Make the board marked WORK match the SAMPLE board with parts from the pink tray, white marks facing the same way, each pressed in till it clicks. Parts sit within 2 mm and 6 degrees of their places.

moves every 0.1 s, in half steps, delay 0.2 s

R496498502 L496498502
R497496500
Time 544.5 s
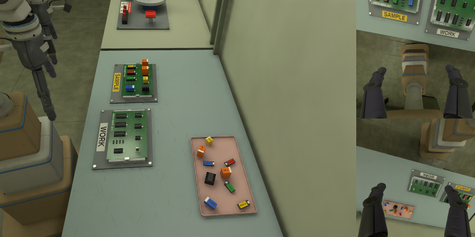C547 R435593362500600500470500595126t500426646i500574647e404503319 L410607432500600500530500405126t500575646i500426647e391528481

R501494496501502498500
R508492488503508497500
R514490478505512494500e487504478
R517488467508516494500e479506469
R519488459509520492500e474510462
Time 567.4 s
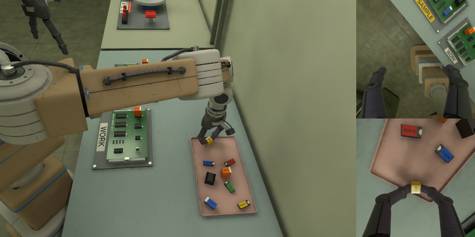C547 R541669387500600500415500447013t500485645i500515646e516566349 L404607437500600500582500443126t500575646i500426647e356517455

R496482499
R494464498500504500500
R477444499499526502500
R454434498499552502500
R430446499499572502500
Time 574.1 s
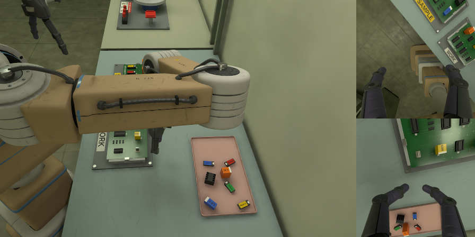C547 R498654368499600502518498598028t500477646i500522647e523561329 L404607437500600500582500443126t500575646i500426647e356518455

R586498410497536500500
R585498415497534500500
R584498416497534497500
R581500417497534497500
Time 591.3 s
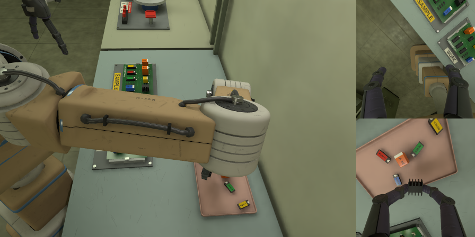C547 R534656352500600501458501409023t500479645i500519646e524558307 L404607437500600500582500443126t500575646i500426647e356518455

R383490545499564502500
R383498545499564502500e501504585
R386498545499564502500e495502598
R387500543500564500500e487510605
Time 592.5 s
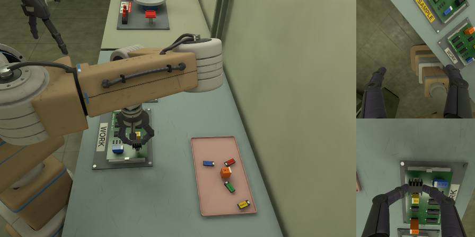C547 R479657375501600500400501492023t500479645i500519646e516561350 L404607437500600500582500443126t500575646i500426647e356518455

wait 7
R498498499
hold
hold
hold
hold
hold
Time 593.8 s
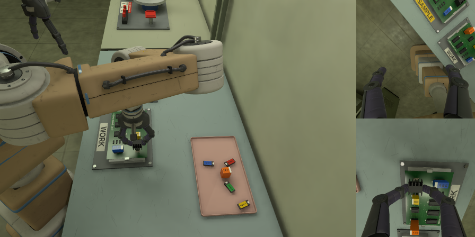C547 R479658374501600500400501492023t500479645i500519646e517562349 L404607437500600500582500443126t500575646i500426647e356518455

hold
R497502497499500502500
R495506496
R494508498
R496508499
R498512499
R498514499
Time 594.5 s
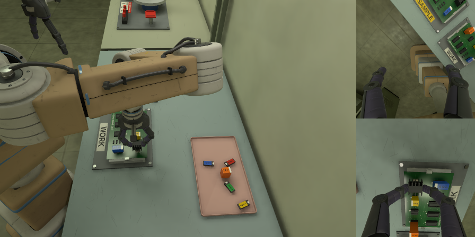C547 R478659374500600499400500492023t500479645i500519646e516563350 L404607437500600500582500443126t500575646i500426647e356518455

R498514499
R497514497
R497512497
R497510497
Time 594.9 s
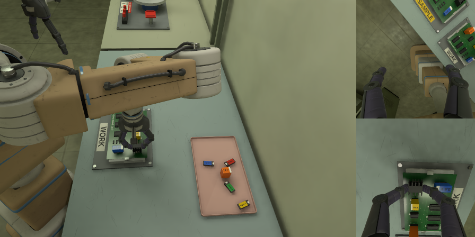C547 R478663374500600499400500492023t500479645i500519646e516566350 L404607437500600500582500443126t500575646i500426647e356518455

hold
hold
hold
R497500497
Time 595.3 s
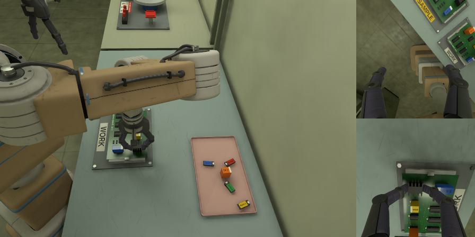C547 R478664374501600500400501492023t500479645i500519646e516567350 L404607437500600500582500443126t500575646i500426647e356518455

R497496497t500518493i500473489
Rt500506498i500490497
Rt500499500i500501500
Rt500497500i500503500
R498498499t500496500i500504500
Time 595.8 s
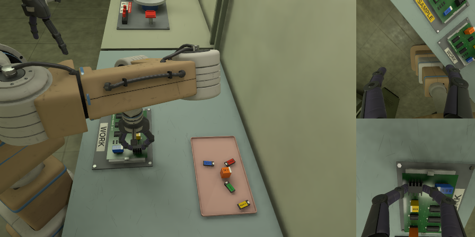C547 R478664374500600499400500492024t500479645i500519646e516566350 L404607437500600500582500443126t500575646i500426647e356518455

hold
Ri500504500
hold
R498494499t500499500i500503500
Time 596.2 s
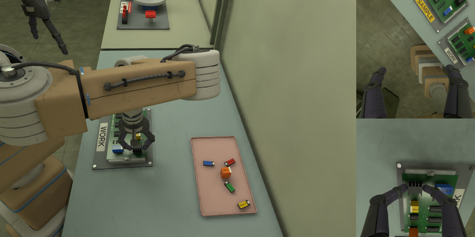C547 R478664374500600499400500492032t500474645i500523646e516567350 L404607437500600500582500443126t500575646i500426647e356518455

R498480499
R503466497t500498500i500502500
R530454489
R564452480
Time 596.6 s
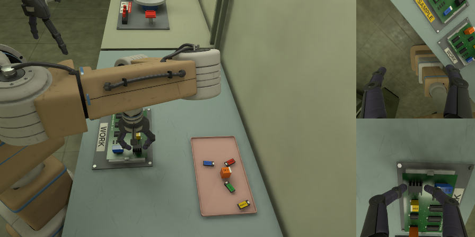C547 R478662374500600500400500492037t500473645i500526646e516565349 L404607437500600500582500443126t500575646i500426647e356518455

R593466471500498500500e532466409
R613484465e527476403
R625494464500498500500
R625496464500498500500
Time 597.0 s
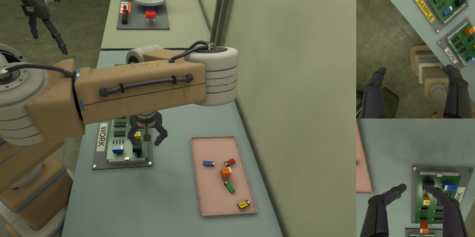C547 R491654371500600500400500491039t500472645i500528646e522558336 L404607437500600500582500443126t500575646i500426647e356518455

R622496464
R622496464500498497500
R622498464500496497500
R618500466
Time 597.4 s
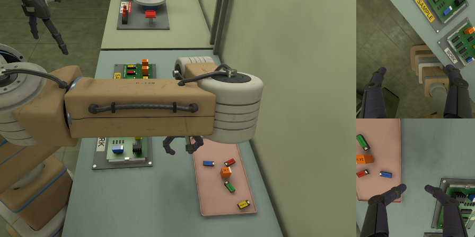C547 R519653363499600500400499490039t500472645i500528646e524556317 L404607437500600500582500443126t500575646i500426647e356518455

R600504472500498497500e501498511
R583506476
R553510487
R524514494
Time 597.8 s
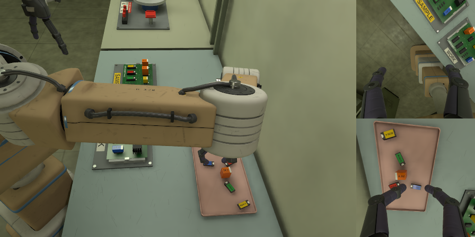C547 R544654355499600500401499489039t500472645i500528646e524556313 L404607437500600500582500443126t500575646i500426647e356518455

R504508498
hold
R496498499
hold
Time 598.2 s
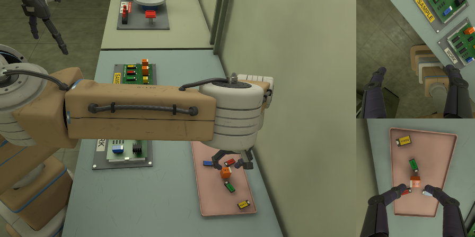C547 R552657353499600500401499488039t500472645i500528646e524558316 L404607437500600500582500443126t500575646i500426647e355518455

hold
hold
R496496502
hold
R494496500
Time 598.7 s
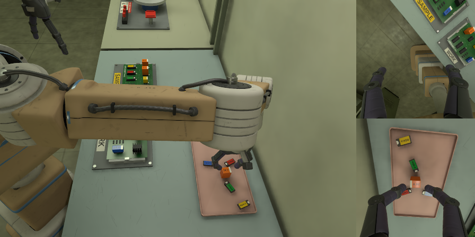C547 R552657354500600500401500488039t500472645i500528646e524558316 L404607437500600500582500443126t500575646i500426647e356518455

hold
hold
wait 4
R499510502500498500500
R499524502500496500500
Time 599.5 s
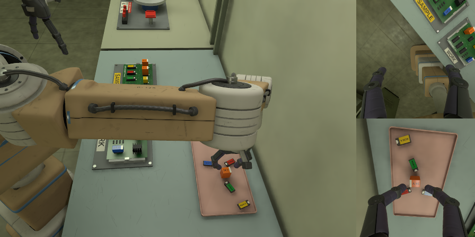C547 R551657354500600500401500488039t500472645i500528646e524558316 L404607437500600500582500443126t500575646i500426647e355518455

R500528500
R497526500
R496518499
R496508499
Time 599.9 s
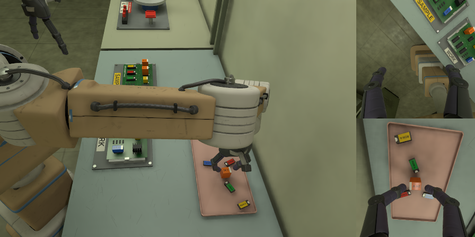C547 R552662354500600499401499487039t500472645i500528646e524560319 L404607437500600500582500443126t500575646i500426647e355518455

R497502497
hold
R497496500
Rt500504500i500496500
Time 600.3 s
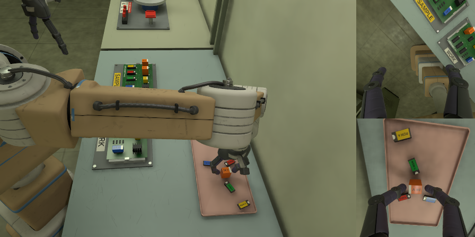C547 R552665354500600500401500487039t500472645i500528646e524562319 L404607437500600500582500443126t500575646i500426647e355518455

hold
Ri500496500
Rt500504500i500496500
Ri500496500
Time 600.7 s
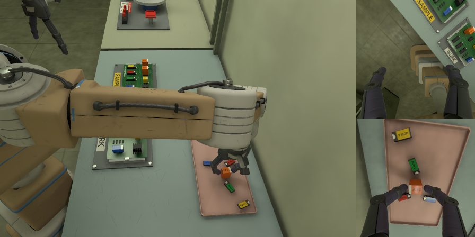C547 R552665354500600500401500487033t500475645i500525646e524562319 L404607437500600500582500443126t500575646i500426647e355518455

Rt500504500i500496500
Rt500504500i500496500
Rt500499500i500500501
Rt500508498i500487496
Rt500517493i500474488
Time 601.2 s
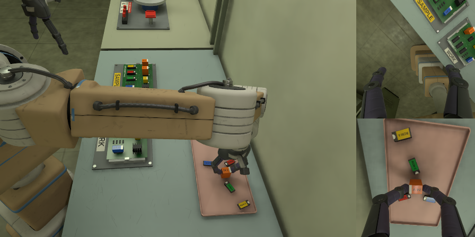C547 R552665354500600500401500487025t500479646i500521647e524562319 L404607437500600500582500443126t500575646i500426647e356518455

Rt500524489i500466481
Ri500467483
Rt500524489i500467483
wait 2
R497480497
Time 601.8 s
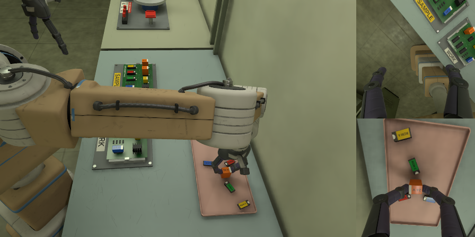C547 R552665354500600500401500487021t500480645i500518646e524562319 L404607437500600500582500443126t500575646i500426647e356518455

R494460500
R484434507
R467414517
R438422536500500500500
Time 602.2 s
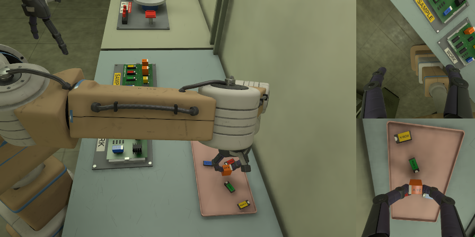C547 R551660354500600500401500487021t500480645i500518646e524560318 L404607437500600500582500443126t500575646i500426647e355518455

R411442553500502500500e500472513
R396466561e499478538
R390484565499502502500
R385496568
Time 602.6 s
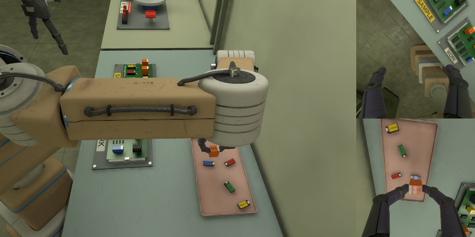C547 R537646363501600500401501488021t500480645i500518646e524553315 L404607437500600500582500443126t500575646i500426647e355518455

R386498566
R388498565502502501500
R389496566
R389498566500502500500e467500601
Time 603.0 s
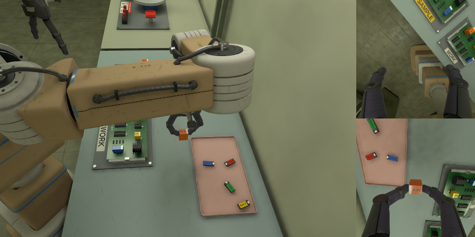C547 R514645378501600500401501488021t500480645i500518646e523552329 L404607437500600500582500443126t500575646i500426647e356518455

R390500565e459502601
R390506565e450512599
R399518561502502501500e444518591
R425536542
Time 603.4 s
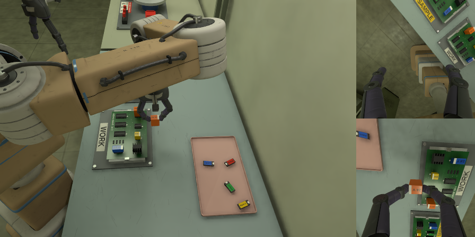C547 R490645393502600500401502490021t500480645i500518646e516553350 L404607437500600500582500443126t500575646i500426647e356518455

R454550524
R481546510
R494530500
R500512497
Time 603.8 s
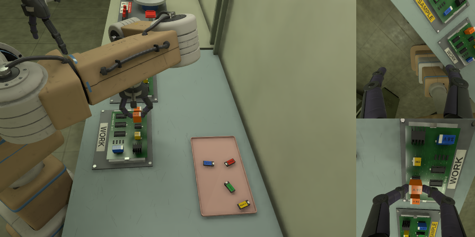C547 R476654401501600500400501491021t500480645i500518646e506558365 L404607437500600500582500443126t500575646i500426647e356518455

R500500497500500500500
hold
hold
hold
R500498497
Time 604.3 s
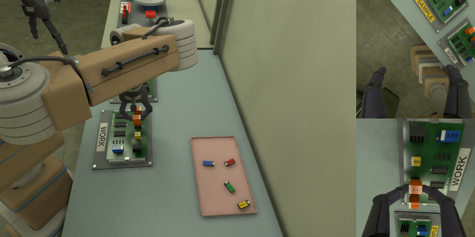C547 R476657402501600500400501491021t500480645i500518646e505562366 L404607437500600500582500443126t500575646i500426647e356518455

R501498496
hold
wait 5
R500502500
R502506501503500500500
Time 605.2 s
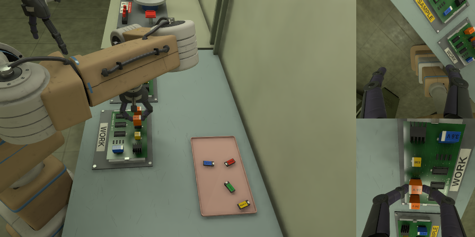C547 R476657401501600500400501491021t500480645i500518646e505562366 L404607437500600500582500443126t500575646i500426647e356518455

R500508500
R498508499
R498510499
R497512497
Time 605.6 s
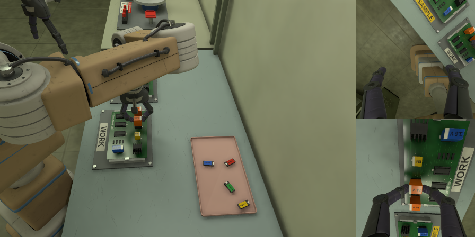C547 R476659402501600501400501491021t500480645i500518646e505563366 L404607437500600500582500443126t500575646i500426647e356518455

R498514496
R500516497
hold
hold
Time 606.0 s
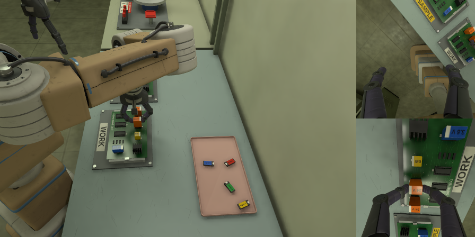C547 R476661402501600502400502491021t500481645i500519645e505564366 L404607437500600500582500443126t500575646i500426647e356518455

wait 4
R500502497
R498498499t500518493i500474489
R498498499t500506498i500491497
Rt500499500i500501500
Rt500497500i500503500
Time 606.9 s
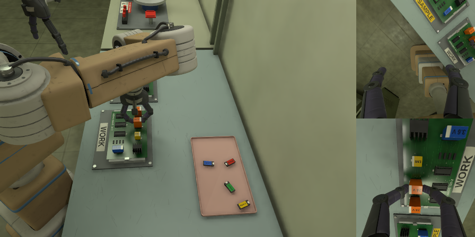C547 R476661402501600501400501491022t500481645i500519646e505564366 L404607437500600500582500443126t500575646i500426647e356518455

Rt500496500i500503500
hold
Rt500499500
Rt500499500i500502500
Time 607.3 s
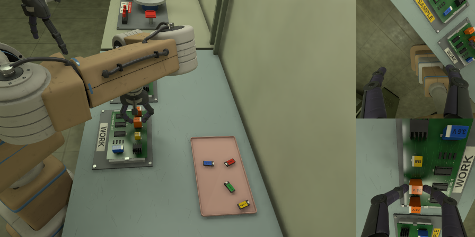C547 R476661402501600501400501491029t500477645i500522646e505564366 L404607437500600500582500443126t500575646i500426647e356518455

R500494497t500498501i500502501
R500482497i500502501
R503468497500502500500t500502501i500498501
R520456488500506500500t500505499i500492498
R546448476500514500500t500503500i500497500
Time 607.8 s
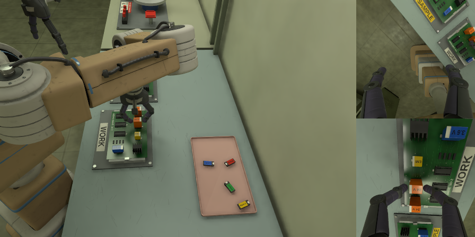C547 R476660402501600502400501491034t500474646i500525647e505563366 L404607437500600500582500443126t500575646i500426647e356518455

R578460464499528502500
R598482455499540502500i500502501e547482429
R608494450499544502500
R611496450500546500500
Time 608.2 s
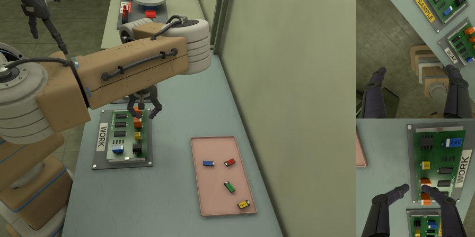C547 R486651397501600501400501503026t500478646i500521646e512557357 L404607437500600500582500443126t500575646i500426647e356518455

R609496451500546500500
R609496451500544500500
R609498451498544499500
R608498450498546499500
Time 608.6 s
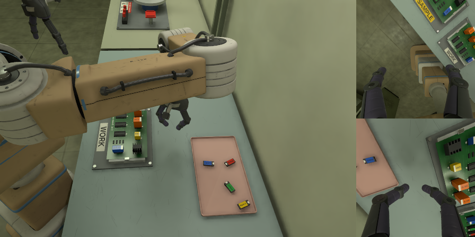C547 R511650387500600501407500536027t500478646i500521647e521556340 L404607437500600500582500443126t500575646i500426647e356518455

R607498451500546500500
R607500451501546498500e504500483
R605512453500544497500
R599524458500542497500
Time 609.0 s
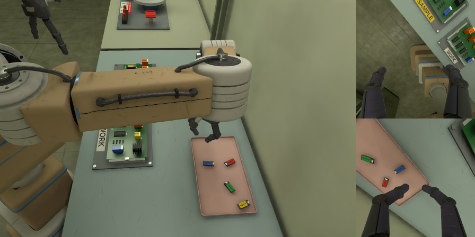C547 R535650376499600500424499565027t500478646i500521647e523557329 L404607437500600500582500443126t500575646i500426647e356518455

R568540469498532499500
R540548481500522497500
R518542491500512497500
R503528497
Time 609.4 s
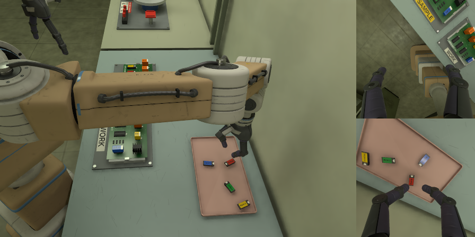C547 R556656367499600500447499585027t500478646i500522647e523561331 L404607437500600500582500443126t500575646i500426647e356517455

R496510502
hold
R496496499
hold
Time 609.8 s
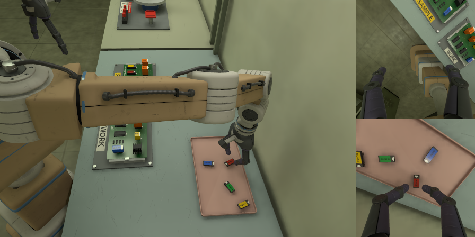C547 R559663366499600500452500588027t500478646i500522647e521567335 L404607437500600500582500443126t500575646i500426647e356517455

hold
hold
R493496499
R492496501
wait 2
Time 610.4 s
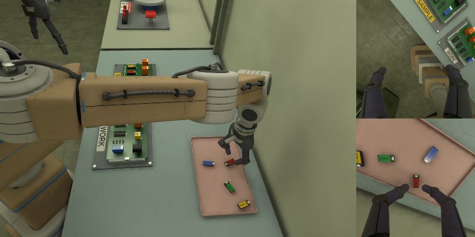C547 R558663366500600500452500588027t500478646i500522647e521566335 L404607437500600500582500443126t500575646i500426647e356517455

hold
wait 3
R494508498
R494520498500502500500
R496526499
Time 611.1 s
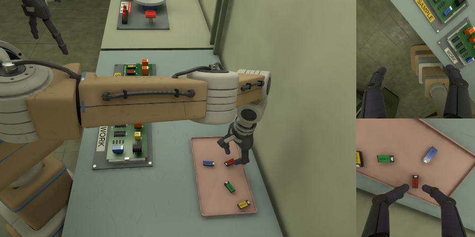C547 R558663367500600500452500588027t500478646i500522647e521566335 L404607437500600500582500443126t500575646i500426647e356517455

R496524499
R497518497
R496510499
hold
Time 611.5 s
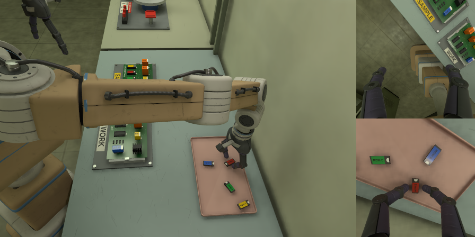C547 R558670366499600500453500588027t500478646i500522647e520571337 L404607437500600500582500443126t500575646i500426647e356517455

R494500498
Ri500501500
Rt500505500i500495500
hold
hold
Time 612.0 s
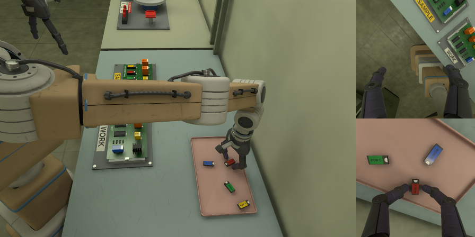C547 R558671366500600500453500588027t500478646i500521646e519572338 L404607437500600500582500443126t500575646i500426647e356517455

Rt500505500i500495500
Rt500505500i500495500
R496500499t500505500i500495500
Rt500502500i500495500
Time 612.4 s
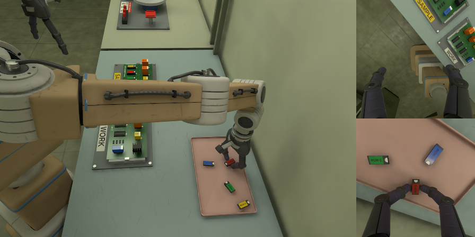C547 R558671366500600500453500588018t500482646i500517646e519572338 L404607437500600500582500443126t500575646i500426647e356517455

Rt500502499i500496498
Rt500506497i500491496
Rt500509496i500488494
Ri500488495
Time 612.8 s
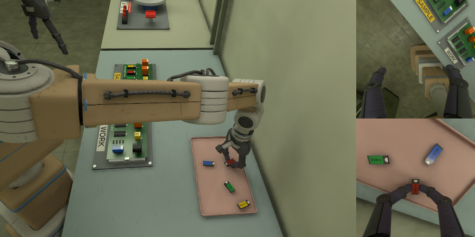C547 R558671366500600500453500588013t500484646i500514646e519572339 L404607437500600500582500443126t500575646i500426647e356517455

hold
Ri500489496
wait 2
R493484499
R492464501501496498500
R483434501501482498500
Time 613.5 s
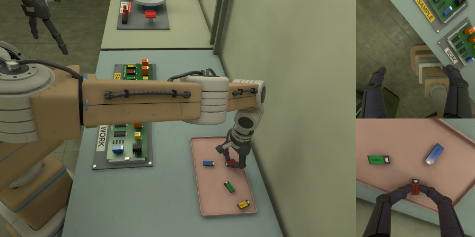C547 R558671366500600500453500588011t500485645i500513646e519572339 L404607437500600500582500443126t500575646i500426647e356517455

R468412507500464500500
R440418518499440502500
R413436529499422502500
R397462536499414502500e500464500
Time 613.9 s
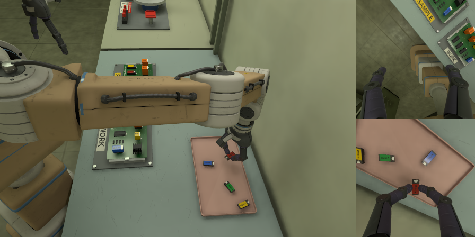C547 R555659367501600501441500581011t500486645i500513646e523563331 L404607437500600500582500443126t500575646i500426647e356517455

R388482539499412502500e500478518
R384492541499412502500e494488532
R384496541499412502500
R386496539499414502500
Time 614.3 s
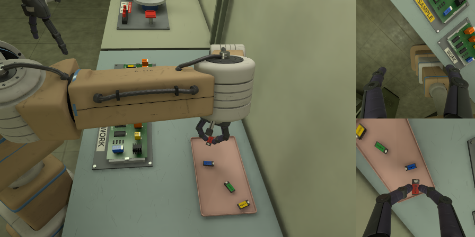C547 R535650375501600500405501532011t500486645i500513646e523555328 L404607437500600500582500443126t500575646i500426647e356517455

R388496539499416502500
R386498539499414502500
R388498539499414502500
R391496539500416503500e464494577
